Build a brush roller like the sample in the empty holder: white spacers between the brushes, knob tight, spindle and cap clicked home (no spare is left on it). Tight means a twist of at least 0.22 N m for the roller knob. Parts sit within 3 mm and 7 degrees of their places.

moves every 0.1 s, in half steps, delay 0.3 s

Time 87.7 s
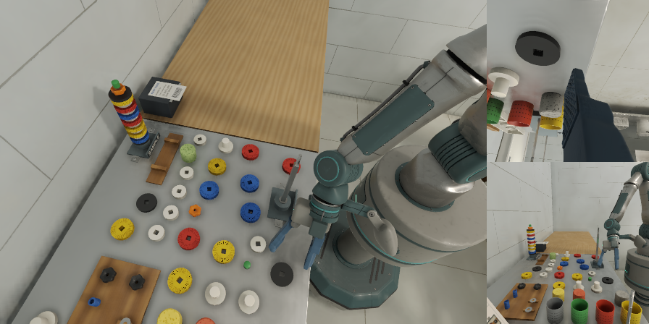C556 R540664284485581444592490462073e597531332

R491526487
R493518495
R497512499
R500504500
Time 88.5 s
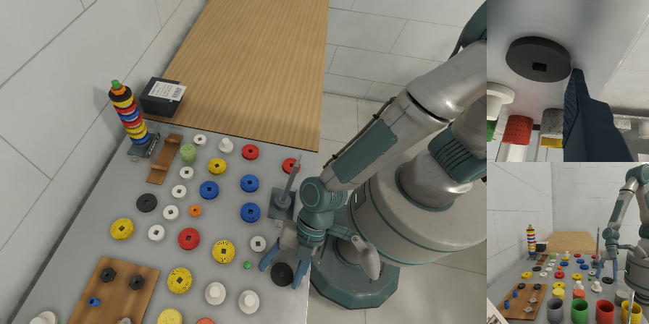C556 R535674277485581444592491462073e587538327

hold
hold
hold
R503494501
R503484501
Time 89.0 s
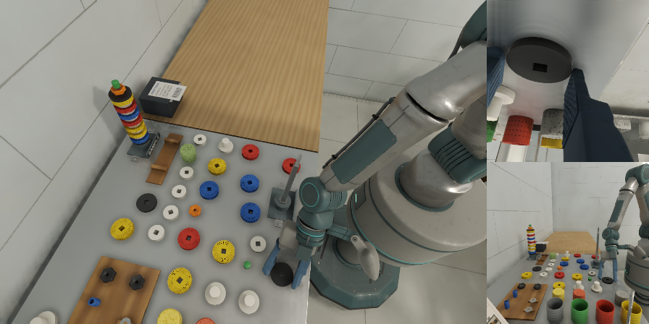C556 R535675277485581444592490462056e587538327

R503470501
R504446500502498504500
R503424501506492508500
R503402505514480520500
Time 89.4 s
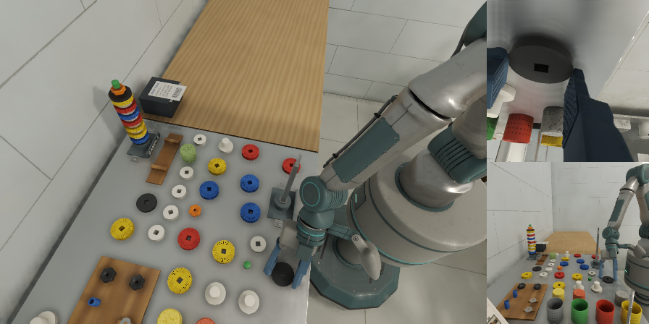C556 R535672277485581444592490462055e590536328

R499386513520468535500
R501374527521456544500
R501372542518446546500
R506380560512444536500
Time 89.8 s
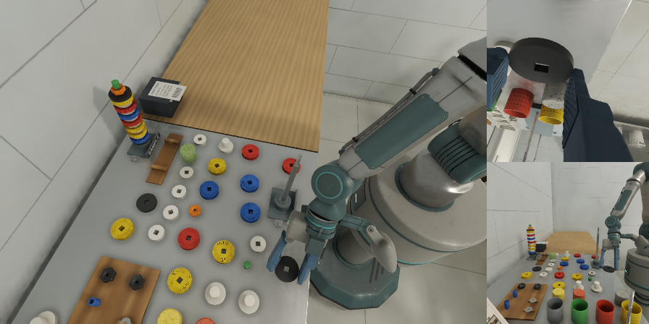C556 R535653278481584449597507475055e607527332

R511390575508448526500
R515398587501464509500
R517404594496484494500
R516412600490510476500
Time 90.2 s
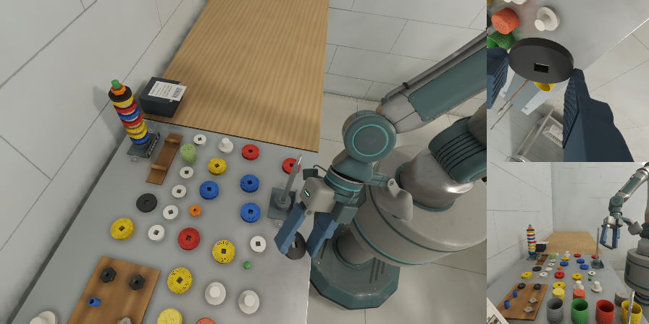C556 R536627290478583448593534515055e628521341

R510418602486532463500
R505432591488542456500
R504448577490544459500
R504466560494540464500
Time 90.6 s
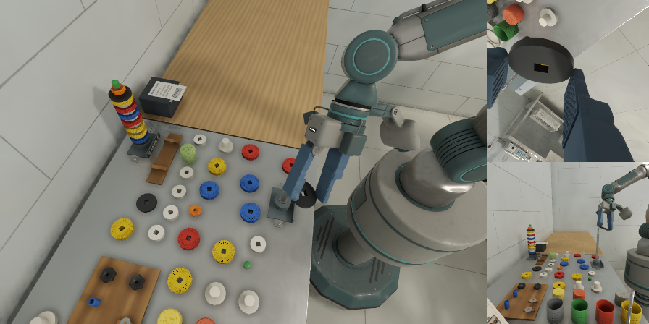C556 R539608311487582444597522509055e635521345

R506480544494532472500
R503494528496522480500
R502502516497512488500
R502502506498506494500
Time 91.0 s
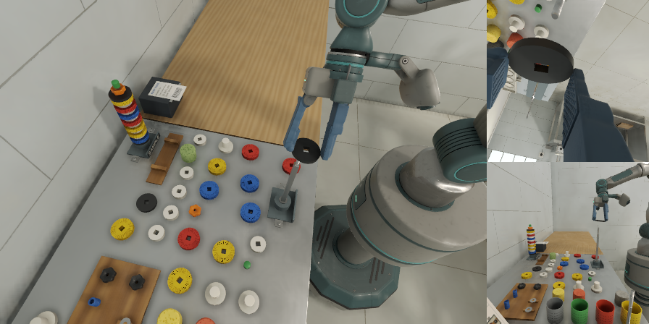C556 R539600324492581443598496480055e634521346

R501500502
hold
hold
hold
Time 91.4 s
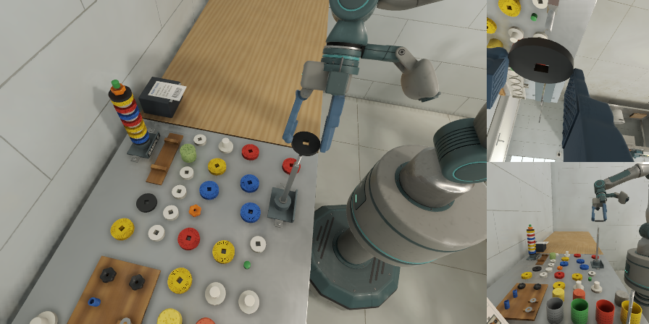C556 R539601326493581442596490475055e633521346

R502512499
R502526499
R502538499
R502542499
R502542499
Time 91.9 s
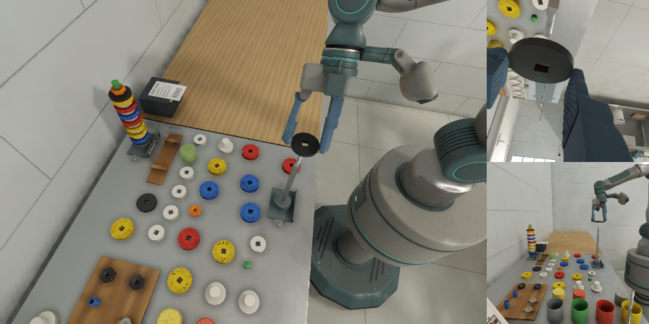C556 R539604326493581442596490475055e632521346

R503540501
R503536501
R503532501
R502526499
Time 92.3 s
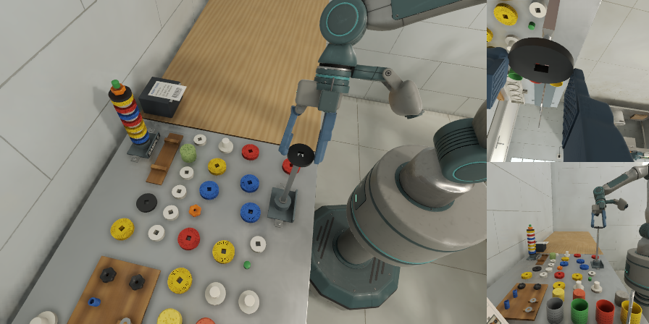C556 R539613326493581442596490475055e628521347

R502522499
R502520499
R504522500
R504532500
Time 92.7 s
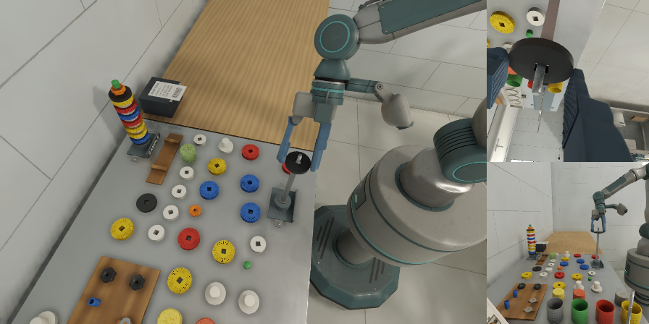C556 R539620326493581442596490475055e626522348

R503546501
R502566499
R502582499
R502590499
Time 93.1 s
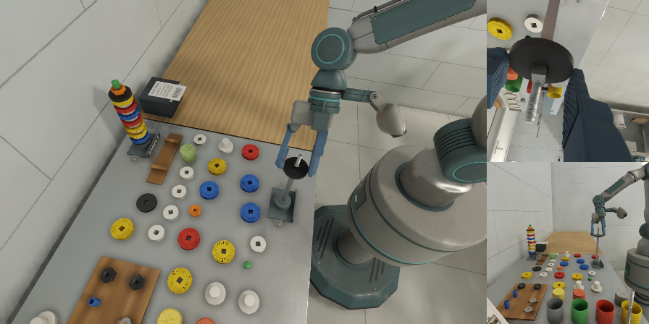C556 R539626326493581442596491475055e624522348

R503590501
R503588501
R502586499
R502574499
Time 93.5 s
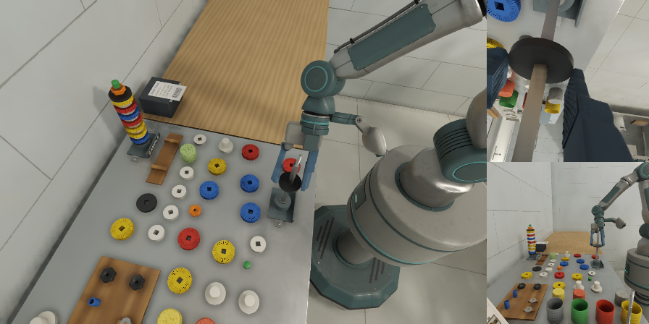C556 R539646326493581441596490475055e609526351

R504558500
R504540500
R502524499
R502510499
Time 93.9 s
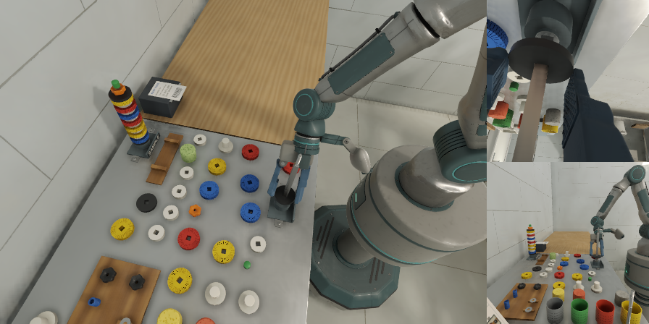C556 R539662326493581441596490475055e597531353

hold
hold
R503498501500500500517
hold
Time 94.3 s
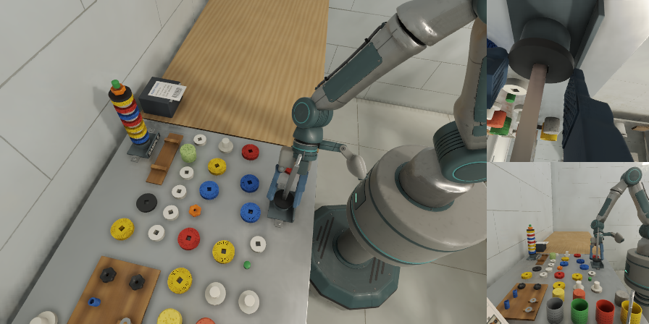C556 R539666326493581442596491475055e594532354

hold
hold
R504494505
R511486513
R517474528
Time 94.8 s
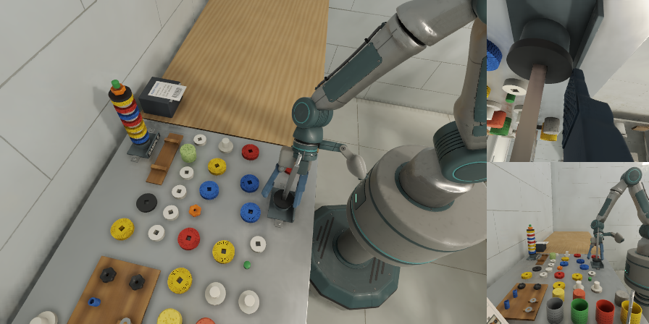C556 R539666326493581442596491475073e594533354

R519462546
R511462558497504499500
R494472560493508494500
R475492557489518487500
